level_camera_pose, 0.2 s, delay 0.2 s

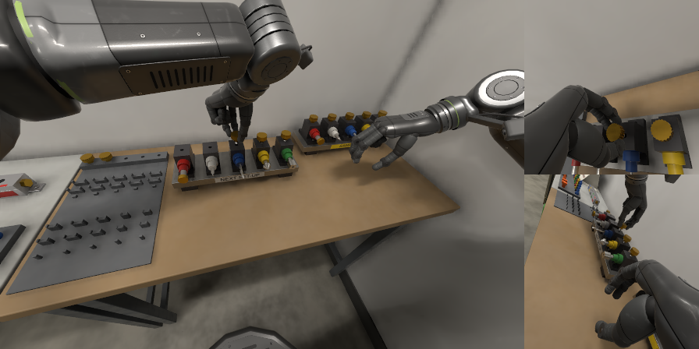R 271 264 314, -27 96 -6, -94 -25 22, 40, tips 15 19 125, 23 74 125, 6 75 125, -10 40 66, -21 39 60. L -46 239 360, 0 100 0, 63 0 -78, 19, tips 15 -29 124, 24 -62 126, 6 -63 125, -10 -42 56, -22 -42 51. Base. Head -15 31. Camera 361, 5 72 69, 100 -7 0
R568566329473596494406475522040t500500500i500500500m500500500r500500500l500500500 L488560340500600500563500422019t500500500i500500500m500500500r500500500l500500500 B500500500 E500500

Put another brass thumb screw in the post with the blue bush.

R568566329473596493406475522040r501500500 L488562340499600500563501422003t503491498i499506498m500503499r500499500l501500501
